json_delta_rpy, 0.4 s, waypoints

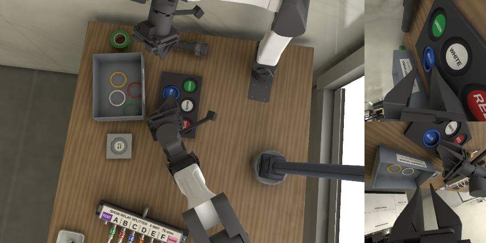R 369 -232 169, 17 58 -79, -85 49 18, 18. L 322 -144 33, 45 -77 -45, -23 39 -89, 28. Camera 254 63 947, 3 -16 -99, -98 -19 0

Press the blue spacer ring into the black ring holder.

{"right": {"position": {"x": 0.2, "y": 0.2, "z": 0.1}, "rotation": {"roll": -0.2, "pitch": 0.1, "yaw": 0.4}}, "left": {"position": {"x": -2.5, "y": 3.5, "z": 0.0}, "rotation": {"roll": 0.2, "pitch": 0.4, "yaw": -0.3}}}
